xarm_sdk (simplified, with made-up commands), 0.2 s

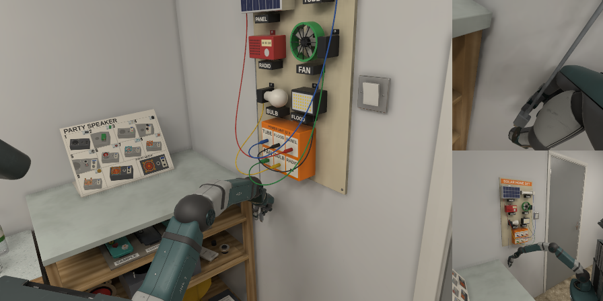R 802 -97 716, 17 27 -95, 84 -54 0, 11, tips 15 29 125, 15 67 125, 6 43 74. Base. Camera -366 -377 1454, 88 30 -36, 30 -95 -7
arm.set_servo_cartesian([801.8, -97.4, 715.9, -179.7, -18.4, 57.3])
arm.set_gripper_position(101)
arm.move_thumb(15.4, 28.8, 124.6)
arm.move_index(15.5, 67.2, 125.2)
arm.move_middle(6.4, 43.2, 74.4)
base.move(0.0, 0.0, 0.0)

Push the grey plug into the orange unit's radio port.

arm.set_gripper_position(52)
arm.move_thumb(15.3, 32.1, 124.6)
arm.move_index(15.5, 63.1, 125.2)
arm.move_middle(6.4, 43.3, 74.6)
base.move(0.1, 0.0, 0.0)
